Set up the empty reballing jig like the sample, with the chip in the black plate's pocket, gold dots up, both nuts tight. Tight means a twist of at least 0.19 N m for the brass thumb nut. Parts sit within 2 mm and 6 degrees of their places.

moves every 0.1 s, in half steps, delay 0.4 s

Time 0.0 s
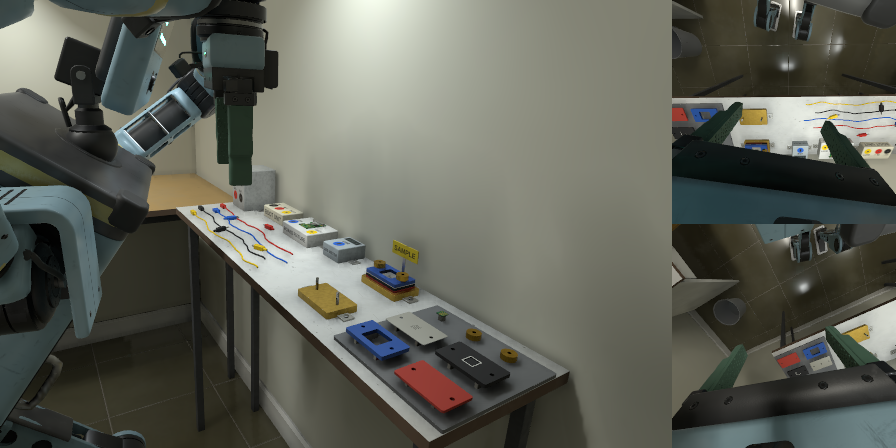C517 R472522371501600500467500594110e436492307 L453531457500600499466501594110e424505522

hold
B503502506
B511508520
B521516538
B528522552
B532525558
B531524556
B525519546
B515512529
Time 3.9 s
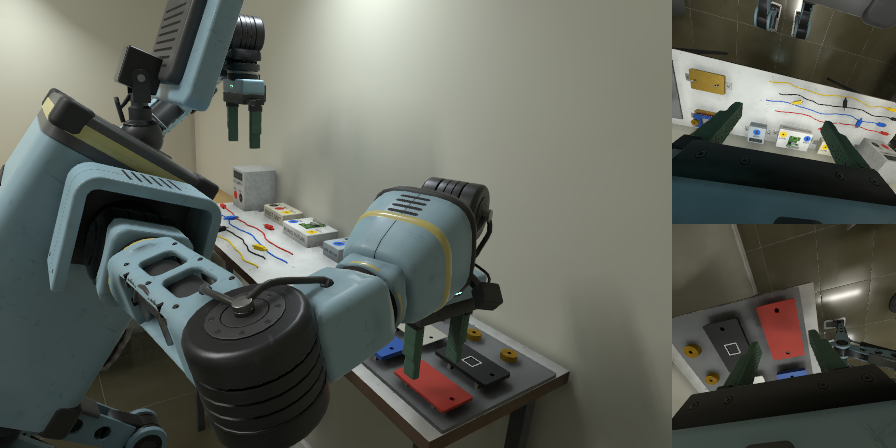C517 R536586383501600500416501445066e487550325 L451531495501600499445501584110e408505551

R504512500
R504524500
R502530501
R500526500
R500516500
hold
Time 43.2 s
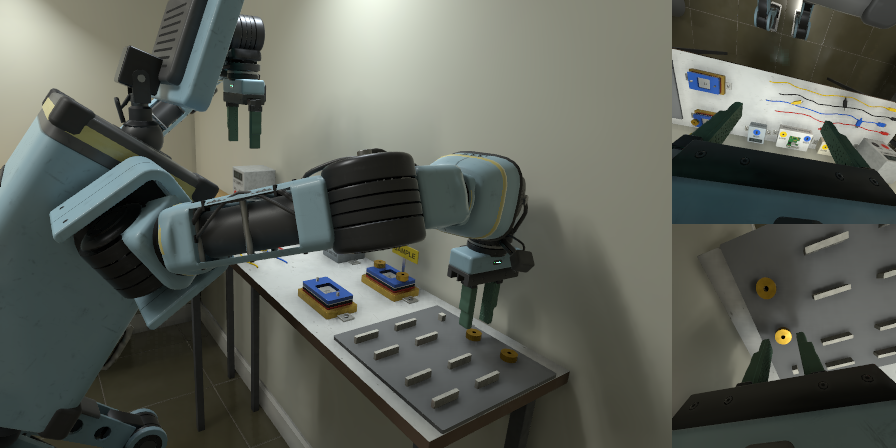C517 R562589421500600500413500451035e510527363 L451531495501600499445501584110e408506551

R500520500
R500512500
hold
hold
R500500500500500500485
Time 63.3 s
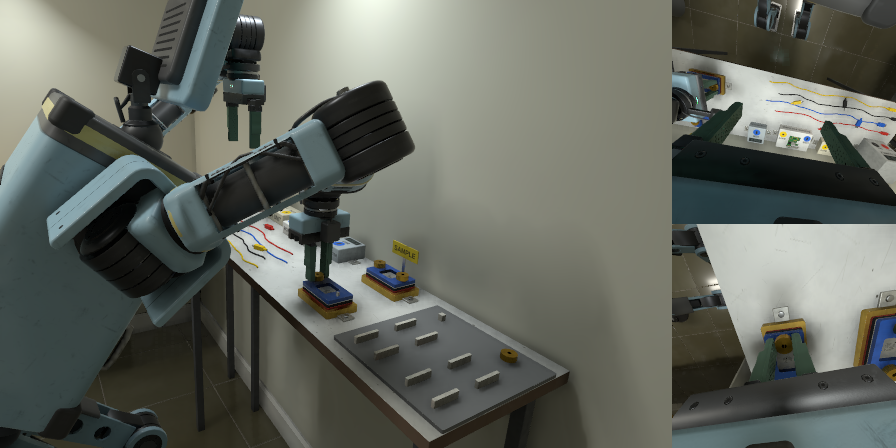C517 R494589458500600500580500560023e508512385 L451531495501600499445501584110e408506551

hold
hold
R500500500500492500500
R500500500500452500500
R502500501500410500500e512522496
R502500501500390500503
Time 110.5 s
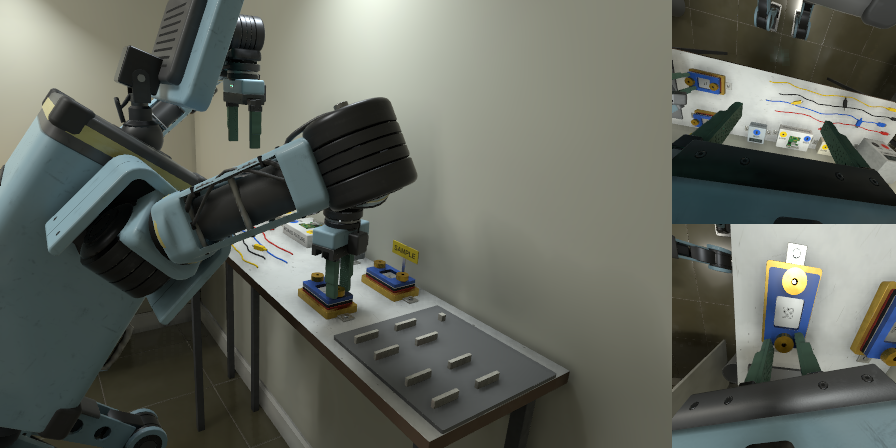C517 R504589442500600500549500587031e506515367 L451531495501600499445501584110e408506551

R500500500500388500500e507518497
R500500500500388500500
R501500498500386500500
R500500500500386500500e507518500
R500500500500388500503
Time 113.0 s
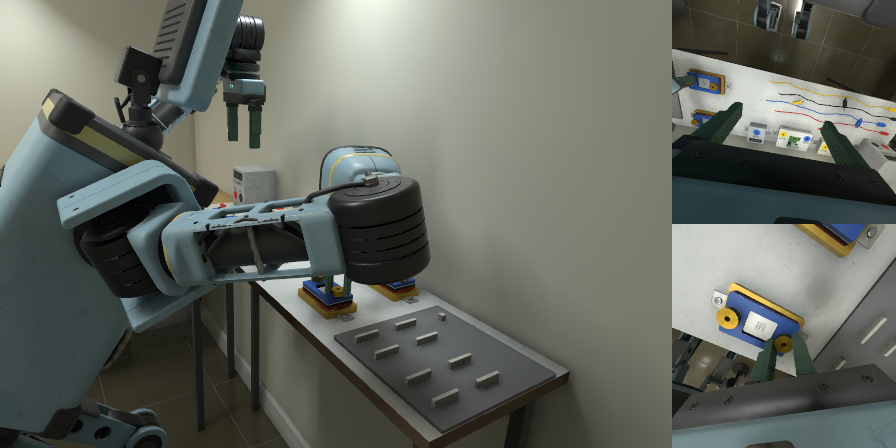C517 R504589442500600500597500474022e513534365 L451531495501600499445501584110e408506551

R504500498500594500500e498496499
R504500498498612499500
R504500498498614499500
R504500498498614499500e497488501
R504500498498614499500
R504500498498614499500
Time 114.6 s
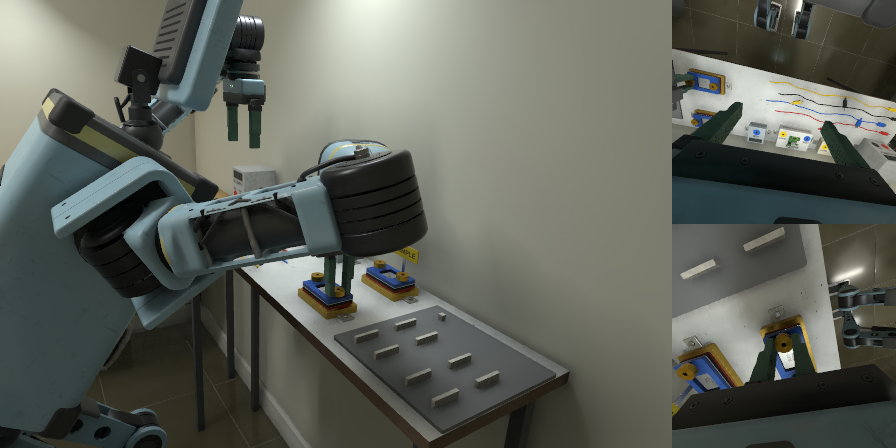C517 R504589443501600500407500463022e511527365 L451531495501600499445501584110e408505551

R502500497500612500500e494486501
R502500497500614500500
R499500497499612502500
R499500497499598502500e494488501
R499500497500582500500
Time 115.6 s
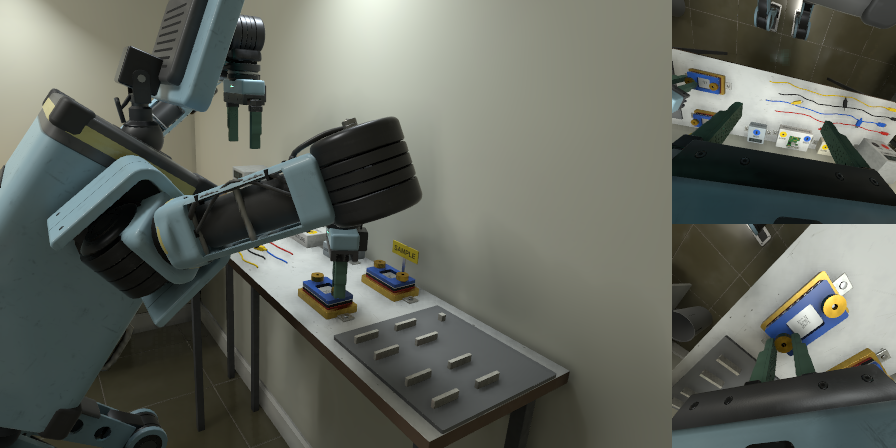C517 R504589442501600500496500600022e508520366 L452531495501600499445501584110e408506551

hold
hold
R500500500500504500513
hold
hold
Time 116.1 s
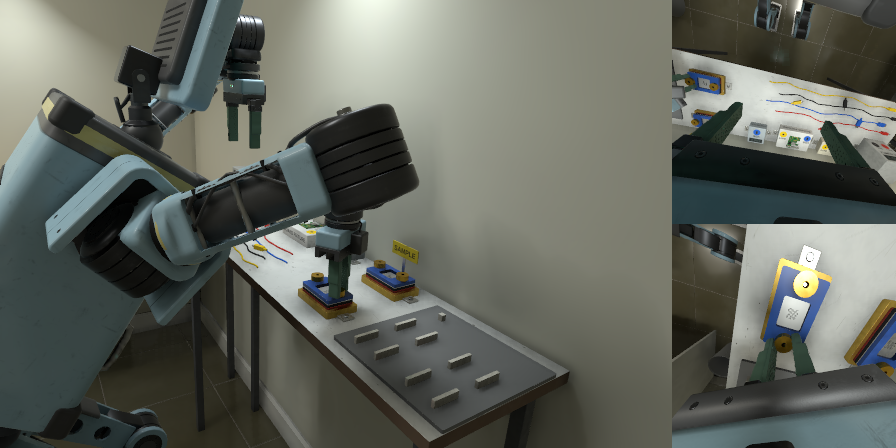C517 R504589442500600500544500590022e507517367 L451531495501600499445501584110e408505551

hold
R500496500
R500482500
R498464499500500500503
R498442496
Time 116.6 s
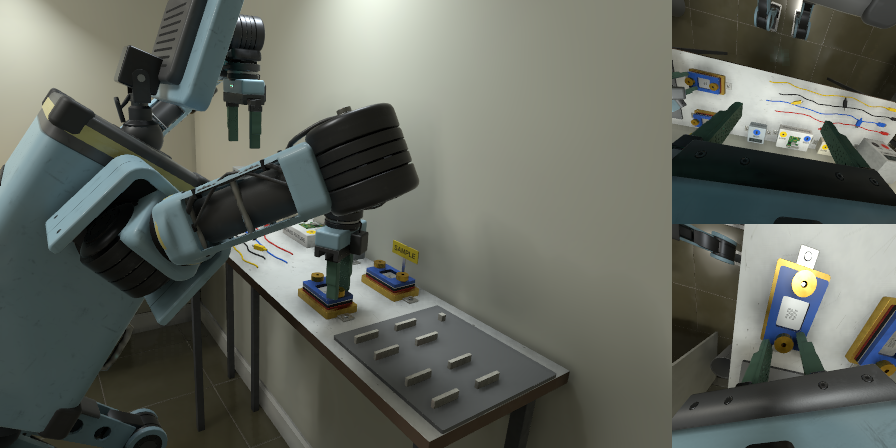C517 R504589442500600500546500589035e507517367 L451531495501600499445501584110e408505551

R491424492500500500515e482480484
R475414484e477478476
R463416476500500500508e475478472
R466434476
R476454482
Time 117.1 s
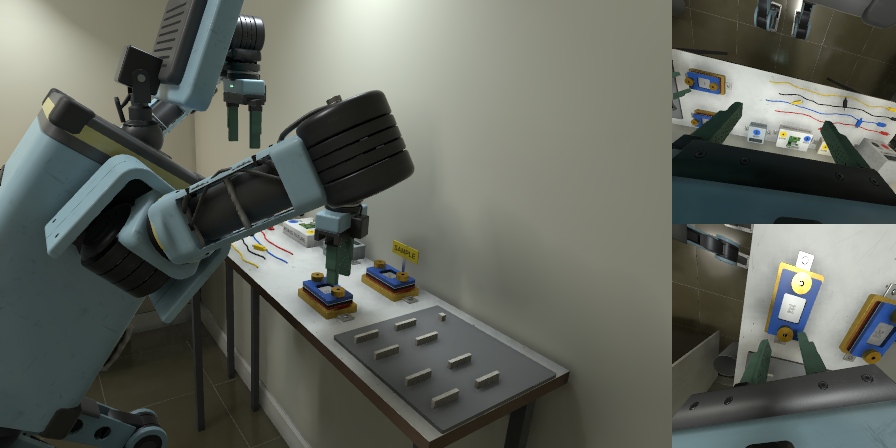C517 R504580442500600500546500589045e505514365 L451531495501600499445501584110e408505551

R488478493
hold
R500500500
hold
hold
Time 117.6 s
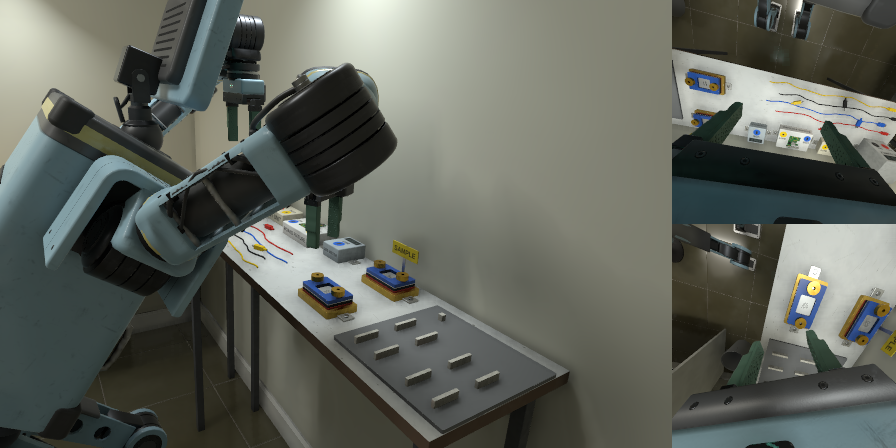C517 R496562437501600500546500589060e499509359 L451531495501600499445501584110e408505551

hold
hold
hold
hold
hold
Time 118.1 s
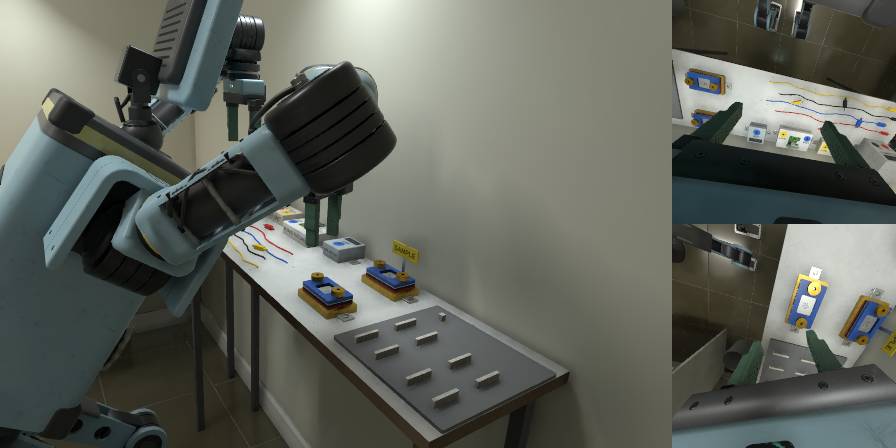C517 R496562437500600500546500589060e498509359 L451531495501600499445501584110e408506551

hold
hold
hold
hold
hold
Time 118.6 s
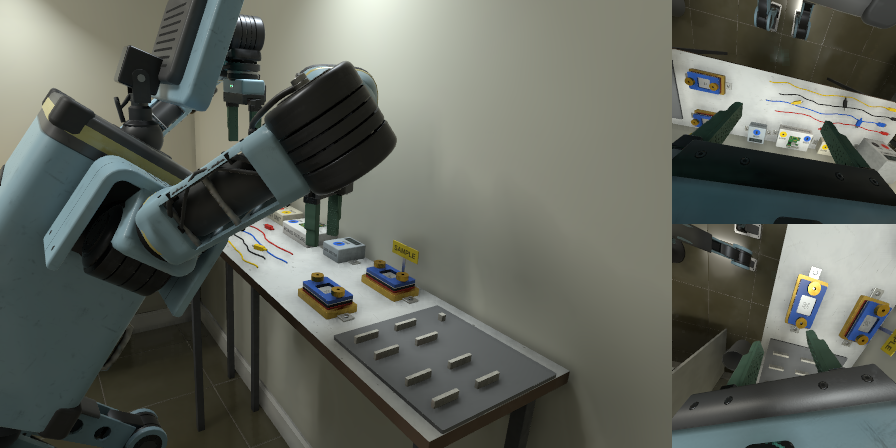C517 R496562437500600500546500589060e498509359 L451531495501600499445501584110e408505551

done
